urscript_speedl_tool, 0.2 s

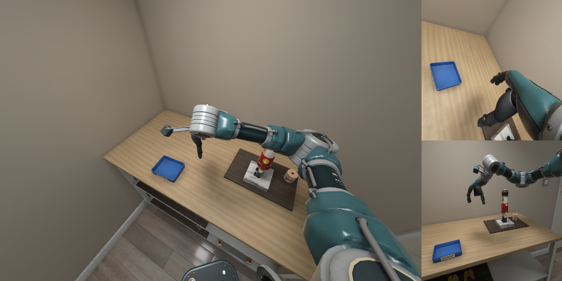R -53 425 382, 0 100 -1, -22 1 98, 92, tips 15 -8 124, 23 98 125, 6 102 125, -10 40 66, -21 39 60. Base. Camera 713, 0 72 69, 100 0 0

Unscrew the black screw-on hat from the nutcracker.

speedl(in_tool([-0.193, -0.039, -0.070, -0.01, -0.01, 0.11]), a=5)
rq_move(39)
set_thumb([0.000, 0.007, 0.001])
set_index([0.000, -0.013, 0.000])
set_middle([0.000, -0.017, 0.000])
set_ring([0.000, 0.000, 0.000])
set_little([0.000, 0.000, 0.000])
set_base([0.000, 0.000, 0.00])
